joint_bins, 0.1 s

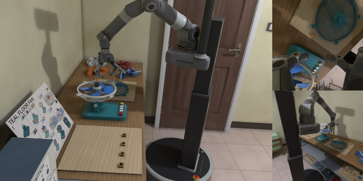R joints -60 55 -45 101 33 57 104, 545 237 187, -4 -5 -100, -60 -80 6, 48, tips 0 -37 158, 30 125 157, 0 35 160, -30 125 157. Torso joints 910. Base. Camera -200 1603 805, 32 -85 -42, -92 -38 6

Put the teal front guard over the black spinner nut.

141 128 136 131 130 117 104 81 128 128 128 128 128 128 128 128 128 128 128 128 128 128 128 128
